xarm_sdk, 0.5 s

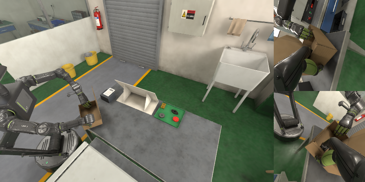R 577 -261 857, 2 -2 -100, -39 92 -3, 4, tips 17 38 124, 21 58 125, 5 55 125, -12 51 121, -28 54 110. L 562 -24 855, 35 0 -94, -11 99 -4, 5, tips 16 -38 123, 20 -57 125, 4 -58 125, -12 -64 121, -27 -60 109. Base. Camera 838 -955 1825, 18 70 -69, 96 -27 -3
right.set_servo_cartesian([577.3, -260.9, 857.4, -178.4, 0.4, -157.2])
right.set_gripper_position(33)
right.move_thumb(17.4, 37.7, 123.7)
right.move_index(20.6, 57.9, 124.9)
right.move_middle(4.7, 55.0, 125.4)
right.move_ring(-12.3, 51.4, 121.1)
right.move_little(-27.7, 53.7, 109.6)
left.set_servo_cartesian([561.6, -24.3, 854.5, -177.3, 20.3, -172.8])
left.set_gripper_position(40)
left.move_thumb(15.8, -37.8, 123.4)
left.move_index(20.3, -57.0, 124.8)
left.move_middle(3.9, -57.6, 124.6)
left.move_ring(-12.0, -63.8, 121.1)
left.move_little(-27.1, -59.8, 109.5)
base.move(0.0, 0.0, 0.0)

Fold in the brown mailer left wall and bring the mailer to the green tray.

right.set_servo_cartesian([561.5, -229.2, 898.9, -178.5, 0.5, -158.4])
right.set_gripper_position(0)
right.move_thumb(17.7, 59.6, 114.6)
right.move_index(20.3, 47.1, 120.8)
right.move_middle(4.8, 48.9, 122.7)
right.move_ring(-11.9, 49.5, 119.8)
left.set_servo_cartesian([551.1, 8.0, 895.7, -177.5, 20.3, -174.5])
left.set_gripper_position(0)
left.move_thumb(16.9, -56.9, 115.6)
left.move_index(20.1, -45.6, 120.4)
left.move_middle(4.1, -53.6, 123.2)
left.move_ring(-12.0, -61.7, 121.1)
left.move_little(-27.2, -58.2, 108.5)
